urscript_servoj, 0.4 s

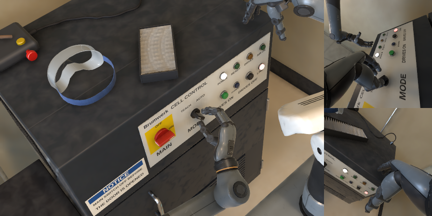R joints 11 84 22 127 81 -91 37, 486 -362 1011, 0 0 -100, 100 0 0, 96, tips 17 -13 122, 29 106 124, 6 107 125, -18 107 121. L joints 49 26 -92 98 -73 -72 64, 484 -131 817, 100 0 -1, -1 77 -64, 23, tips 17 -28 124, 25 -68 124, 6 -66 125, -14 -67 121. Torso joints 478. Camera -74 325 1736, 56 -32 -76, -63 -77 -14
servoj([0.1909, 1.4591, 0.3908, 2.2099, 1.4221, -1.5875, 0.6408]) # right
rq_move(0) # right
set_thumb([0.017, -0.013, 0.122]) # right
set_index([0.029, 0.106, 0.124]) # right
set_middle([0.006, 0.107, 0.125]) # right
set_ring([-0.018, 0.107, 0.121]) # right
servoj([0.8576, 0.4563, -1.6090, 1.7081, -1.2808, -1.2615, 1.1227]) # left
rq_move(194) # left
set_thumb([0.017, -0.028, 0.124]) # left
set_index([0.025, -0.068, 0.124]) # left
set_middle([0.006, -0.066, 0.125]) # left
set_ring([-0.014, -0.067, 0.121]) # left
set_torso([0.478])

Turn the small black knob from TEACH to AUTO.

servoj([0.8715, 0.4576, -1.5930, 1.6738, -1.2737, -1.2337, 1.1538]) # left
rq_move(212) # left
set_thumb([0.017, -0.027, 0.124]) # left
set_index([0.025, -0.062, 0.124]) # left
set_middle([0.006, -0.059, 0.125]) # left
set_ring([-0.014, -0.061, 0.121]) # left
